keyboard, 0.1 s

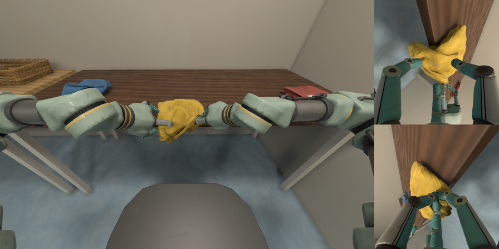R 65 301 399, -39 59 71, -17 71 -68, 1, tips 0 -3 146, 6 6 148, -12 7 144. L -98 283 348, 35 64 68, -34 -60 73, 67, tips 0 42 147, 36 -21 147, -36 -21 147. Base. Head 0 40. Camera 1132, 0 65 76, 100 0 0

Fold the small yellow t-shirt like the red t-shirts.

R> z43
